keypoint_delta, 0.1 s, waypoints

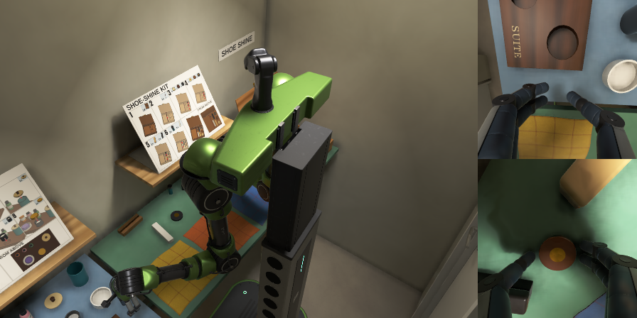R -127 1383 1446, -1 100 5, 98 0 18, 67, tips 0 -43 145, 12 42 147, -12 41 146. L -392 1299 689, -2 100 -4, -77 1 64, 27, tips 0 23 145, 12 -21 146, -12 -22 147. Base. Camera 2240, 0 66 75, 100 0 0

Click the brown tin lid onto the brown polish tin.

R500500499509500503490501499t500504500i500496500m500495501 L501499501503501497496501501t500500500i500500500m500501499 B500501500
